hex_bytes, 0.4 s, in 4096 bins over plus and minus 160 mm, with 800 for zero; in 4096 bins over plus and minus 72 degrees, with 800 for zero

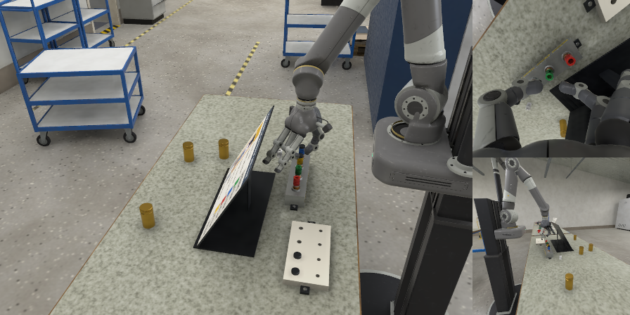R 200 709 1126, -1 100 0, -82 0 -58, 28, tips 0 -27 157, 30 125 157, 0 24 160, -30 123 159. Base. Camera 854, -1 54 84, 100 2 0

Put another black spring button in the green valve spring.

B7BB5C7C18058047B3D07800800800800800800800800800800800800800800800
